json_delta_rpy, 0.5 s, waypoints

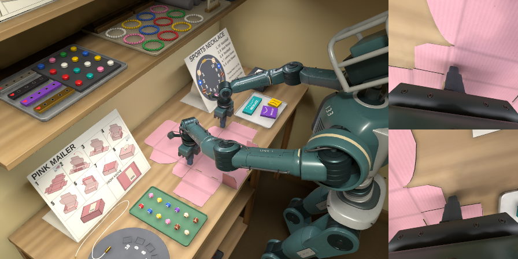R 586 -155 12, -1 0 -100, 0 -100 0, 0. L 585 140 15, 0 0 -100, 1 -100 0, 0. Base. Camera 30 980 1098, 40 -63 -66, -84 -54 0

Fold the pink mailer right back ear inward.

{"right": {"position": {"x": 3.1, "y": 18.7, "z": 9.5}, "rotation": {"roll": 0.4, "pitch": -0.2, "yaw": 0.0}}, "left": {"position": {"x": -0.5, "y": 0.8, "z": -9.0}, "rotation": {"roll": 0.1, "pitch": 0.3, "yaw": 0.0}}, "base": {"forward": 0.3, "left": 0.0, "turn_left": 0.0}}
